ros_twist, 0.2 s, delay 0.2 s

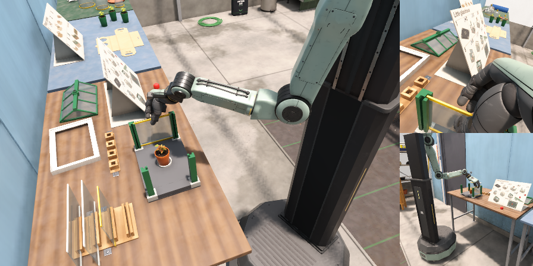R 394 -492 157, 36 -16 -92, -29 -96 5, 18, tips 20 37 149, 31 75 150, 8 75 150, -13 49 79. Base. Camera 743 343 857, -42 -61 -67, -79 61 -6

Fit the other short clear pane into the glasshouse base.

twist: {linear: {x: 0.100, y: 0.063, z: 0.070}, angular: {x: 0.01, y: -0.01, z: 0.59}}
gripper: {position: 0.018}
thumb: {thumb_x: 0.000, thumb_y: 0.000, thumb_z: 0.000}
index: {index_x: 0.000, index_y: 0.000, index_z: 0.000}
middle: {middle_x: 0.000, middle_y: 0.000, middle_z: 0.000}
ring: {ring_x: 0.000, ring_y: 0.000, ring_z: 0.000}
cmd_vel: {linear: {x: 0.000, y: 0.000}, angular: {z: 0.00}}
